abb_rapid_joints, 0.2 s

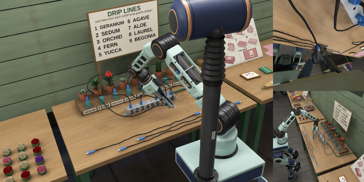R joints -22 47 -11 87 -19 75 -31, 489 -7 93, -31 -53 -79, 81 -58 7, 12. Torso joints 329. Base. Camera -688 583 984, 81 -28 -52, -37 -93 -8
MoveAbsJ [-21.9,46.9,-11.1,86.6,-19.4,75.0,-31.2], vmax, fine, tool0;
g_MoveTo 12.5;
Set_torso [329.2];
Set_base [0.0,0.0,0.0];

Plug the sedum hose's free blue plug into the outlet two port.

MoveAbsJ [-22.4,35.7,-11.0,95.3,-15.5,67.3,-24.8], vmax, fine, tool0;
g_MoveTo 0.3;
